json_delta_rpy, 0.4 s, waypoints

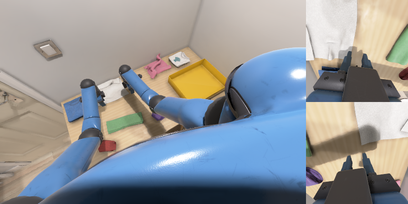R 607 -87 68, 0 0 -100, 100 10 0, 34. L 598 144 68, 0 0 -100, -100 4 0, 34. Base. Camera 87 -27 851, 40 -19 -89, -43 -90 0

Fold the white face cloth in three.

{"right": {"position": {"x": -0.3, "y": 0.2, "z": -0.3}, "rotation": {"roll": 0.0, "pitch": -0.1, "yaw": 0.0}}, "left": {"rotation": {"roll": 0.0, "pitch": -0.1, "yaw": 0.0}}, "base": {"forward": 6.1, "left": 6.4, "turn_left": 0.0}}
